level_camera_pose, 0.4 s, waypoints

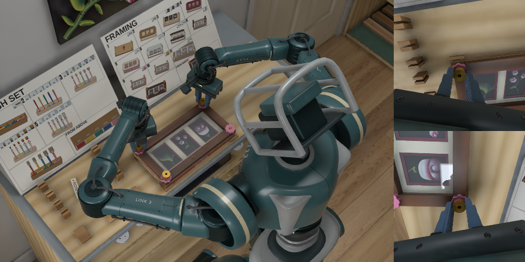R 69 1518 1129, -1 100 -1, -84 0 55, 23. L -134 1517 944, 0 100 1, 93 0 36, 23. Base. Camera 1588, 3 83 55, 100 -3 0
R517879532499600499416500555023 L467879486500600501593500536023 B500500500

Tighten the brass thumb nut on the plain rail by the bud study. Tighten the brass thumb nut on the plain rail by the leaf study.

R517879532500600499492500600012 L467879486500600501586500449012
